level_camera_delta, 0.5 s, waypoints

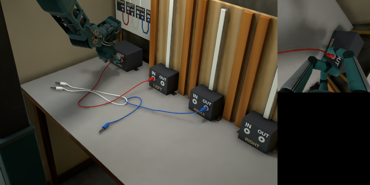R -133 747 1399, 13 83 54, 73 -45 51, 34, tips 0 30 107, 20 11 153, -20 12 152. Base. Camera 1638, 0 56 83, 100 -1 0

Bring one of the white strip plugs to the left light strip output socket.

R437484462477434478501t500500500i500500500m499500500 B500500500
